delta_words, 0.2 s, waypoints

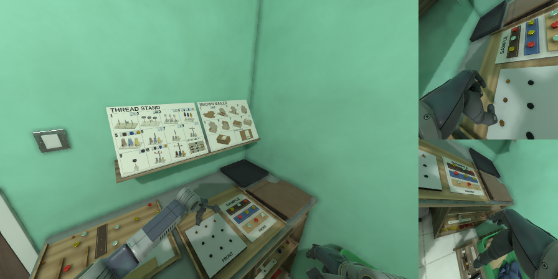R 328 528 254, 3 100 5, 21 -6 98, 96, tips 15 -12 123, 21 106 124, 4 106 125, -13 107 122, -28 104 102. L -34 581 511, -2 100 1, -29 1 -96, 27, tips 15 -18 107, 16 -77 107, 6 -43 74, -10 -41 65, -22 -39 59. Base. Camera 635, 0 34 94, 100 0 0

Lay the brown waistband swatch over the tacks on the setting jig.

R right 0 tipaway 0 L left 52 up 1 near 8 cw 5 tipleft 1 open 2t499501500i500499500m499500500r500501500l500501500 B500500500
